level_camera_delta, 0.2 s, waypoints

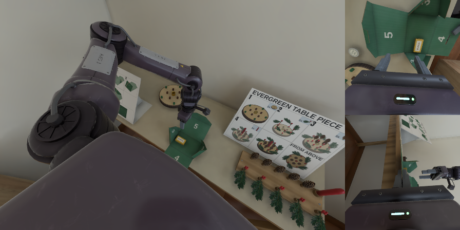R 30 718 169, -38 0 93, 0 -100 0, 1. L 71 601 380, 0 100 0, -54 0 -84, 67. Base. Camera 718, 0 82 58, 100 0 0

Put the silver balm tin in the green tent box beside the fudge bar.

R500500500499501500499 L519500548500500500500 B500500500
